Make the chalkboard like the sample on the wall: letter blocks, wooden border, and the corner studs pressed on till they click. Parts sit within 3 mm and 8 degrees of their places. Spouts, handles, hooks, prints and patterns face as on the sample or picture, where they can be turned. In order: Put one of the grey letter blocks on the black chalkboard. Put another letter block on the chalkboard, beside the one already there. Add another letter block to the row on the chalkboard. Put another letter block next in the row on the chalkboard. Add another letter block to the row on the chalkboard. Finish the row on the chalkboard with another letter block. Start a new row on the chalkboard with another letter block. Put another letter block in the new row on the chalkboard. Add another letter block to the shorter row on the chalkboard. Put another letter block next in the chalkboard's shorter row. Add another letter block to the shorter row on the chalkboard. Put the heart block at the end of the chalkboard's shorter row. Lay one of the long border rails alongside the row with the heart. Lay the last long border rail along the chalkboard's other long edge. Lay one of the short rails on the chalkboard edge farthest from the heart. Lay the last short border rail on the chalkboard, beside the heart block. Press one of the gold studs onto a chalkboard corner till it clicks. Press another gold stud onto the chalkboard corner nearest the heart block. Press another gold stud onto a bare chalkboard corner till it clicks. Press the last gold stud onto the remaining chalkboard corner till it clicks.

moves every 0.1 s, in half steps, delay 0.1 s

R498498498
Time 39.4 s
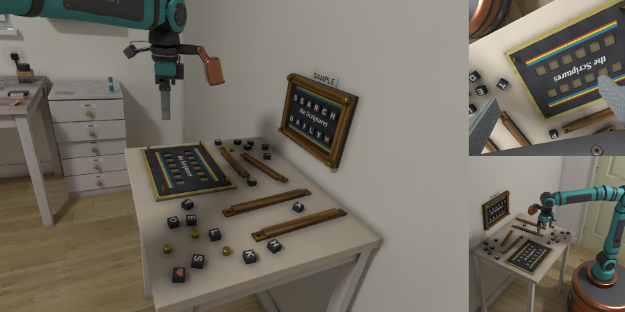C526 R461558431500600500479500598110

R528498504
R571498513
R613498524
R639498530
R647498531
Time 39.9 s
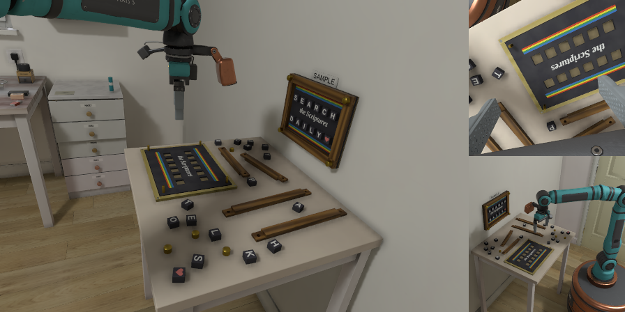C526 R472558434500600500479500598110

R649496532
R622496524
R579498515
hold
hold
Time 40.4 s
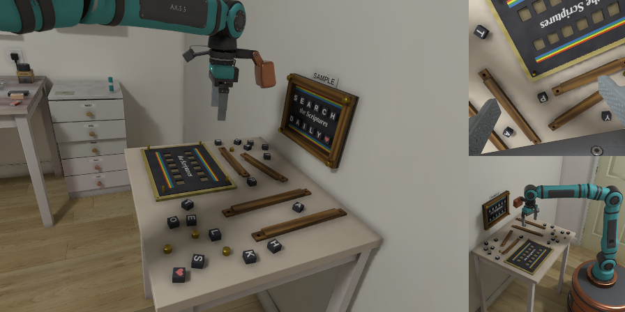C526 R496558439499600500479500598110

hold
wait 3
R497494497
R497494495
hold
hold
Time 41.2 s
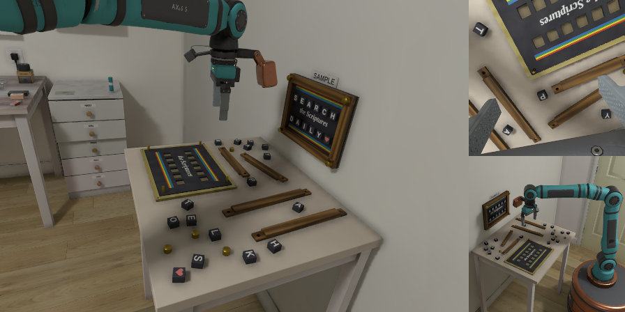C526 R496557439500600500479500598110

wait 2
E501491
E503470
E505448
E506440
E505454
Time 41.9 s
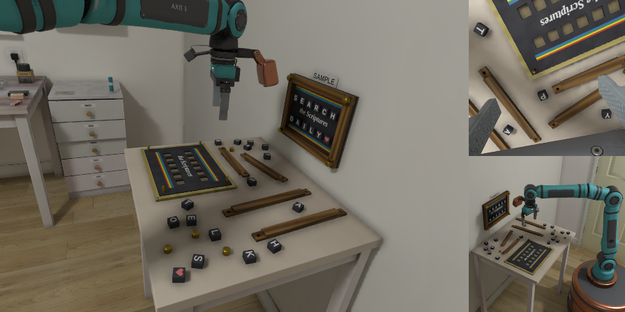C526 R496557439500600500479500598110

hold
hold
hold
hold
hold
